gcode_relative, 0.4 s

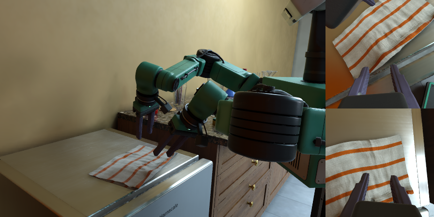R 448 -286 106, 2 -41 -91, -80 -56 24, 36. L 399 -140 94, 42 -42 -80, -88 -40 -25, 36. Camera 498 581 387, -12 -97 -22, -99 12 4

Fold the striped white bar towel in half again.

T1 G91 G1 X32.4 Y1.9 Z10.9 A8.1 B-1.4 C9.8 S35.8
T2 G91 G1 X-17.2 Y-17.7 Z6.5 A-3.4 B5.9 C14.7 S35.9
